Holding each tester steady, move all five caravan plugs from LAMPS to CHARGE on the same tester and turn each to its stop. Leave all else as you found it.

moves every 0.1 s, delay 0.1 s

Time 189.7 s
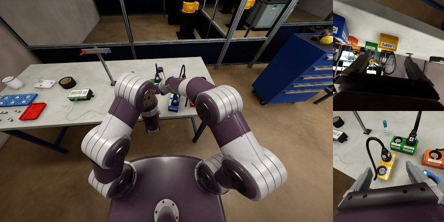C555 R481625384455564562581501559094e532556291 L468653361478550584403500474094e478556304

hold
R500499499
hold
hold
hold
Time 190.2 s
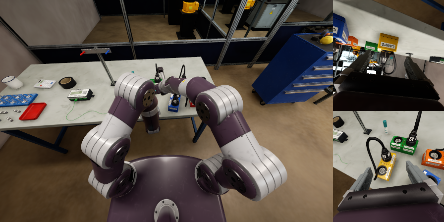C555 R481624384455564562581501559094e532556291 L468653361478550584403500474094e478556304

hold
hold
hold
hold
hold
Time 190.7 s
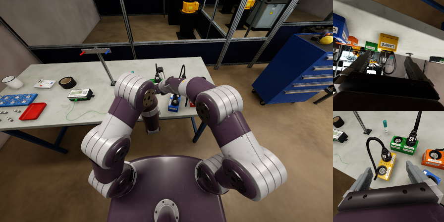C555 R481624384455564562581500559094e532556291 L468653361478550584403500474094e478556304

done
